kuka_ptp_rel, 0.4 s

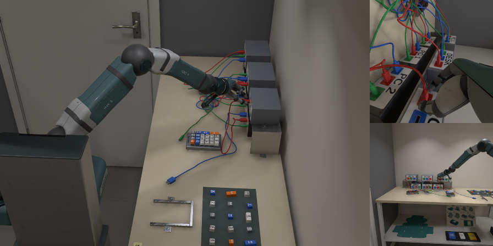R joints 47 50 81 -12 -62, 562 -580 149, -1 -78 -63, 100 -4 4, 13, tips 15 27 125, 15 67 126, 7 43 72. Torso joints 665. Base. Camera -987 -426 1184, 80 5 -60, 6 -100 0

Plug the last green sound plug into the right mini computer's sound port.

PTP_REL {A1 -0.36, A2 -1.86, A3 1.73, A4 0.12, A5 0.05}
GRIP(13.9)
SET_index({index_x 0.1, index_y 1.4, index_z 0.0})
